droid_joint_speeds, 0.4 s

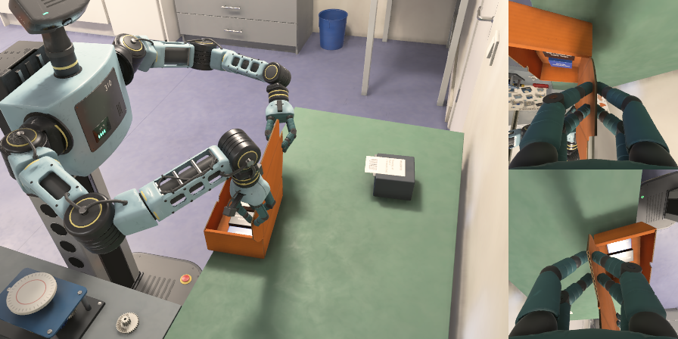R joints 82 35 -71 81 86 -94 -120, 555 -147 1003, 4 17 -98, -96 26 0, 1, tips 19 -12 132, 19 5 131, -19 13 131, -19 -6 131. L joints 51 54 -53 90 113 -59 -148, 553 156 967, 22 -78 -58, 96 27 0, 0, tips 19 7 131, 19 -6 131, -19 -10 131, -19 4 130. Torso joints 698. Base. Camera 785 -839 1770, -23 72 -65, 97 25 -7

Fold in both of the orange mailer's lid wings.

[-0.02, 0.02, -0.02, 0.22, -0.23, 0.09, 1.27, 1.00, 0.000, 0.068, -0.042, 0.000, -0.084, -0.070, 0.000, -0.097, -0.062, 0.000, 0.079, -0.066, -0.11, 0.33, -0.25, 0.92, -1.79, 0.87, 2.37, 1.00, 0.000, -0.009, -0.009, 0.000, 0.008, -0.010, 0.000, 0.007, -0.008, 0.000, -0.009, -0.010, 0.001, 0.000, 0.000, 0.000]
